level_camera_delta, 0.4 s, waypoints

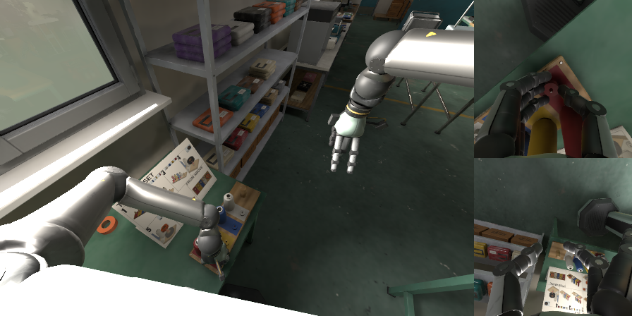R 335 427 424, 1 100 3, -16 3 -99, 34, tips 0 -27 145, 23 103 129, 0 25 147, -23 102 130. L -86 809 164, 0 100 -1, -94 -1 -34, 20, tips 0 17 144, 23 -12 145, 0 -21 147, -23 -12 145. Base. Camera 1649, 0 75 66, 100 0 0

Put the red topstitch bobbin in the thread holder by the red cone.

R500500500500500500501t500500500i500500500m500500500r500501499 L500504500500500500486t500492497i500499500m500513496r500499500 B500500500
